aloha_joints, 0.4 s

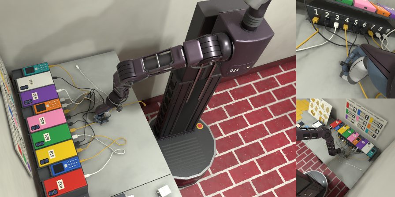R joints -25 68 -81 75 -32 -51 -123, -5 -541 1, 40 -3 -92, -27 -96 -9, 0, tips 15 33 90, 15 51 92, 6 36 62, -8 34 55, -18 33 50. Torso joints 839. Base. Camera 716 -735 1450, -46 27 -84, 32 94 12
[-0.440, 1.191, -1.407, 1.309, -0.560, -0.884, -2.147, 0.00, 0.015, 0.033, 0.090, 0.015, 0.051, 0.092, 0.006, 0.036, 0.062, -0.008, 0.034, 0.055, -0.018, 0.033, 0.050, 0.839, 0.000, 0.000, 0.000]

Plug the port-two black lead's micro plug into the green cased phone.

[-0.439, 1.188, -1.407, 1.308, -0.559, -0.885, -2.148, 0.00, 0.018, 0.049, 0.079, 0.019, 0.032, 0.080, 0.006, 0.036, 0.059, -0.008, 0.034, 0.053, -0.017, 0.033, 0.048, 0.839, 0.000, 0.000, 0.000]
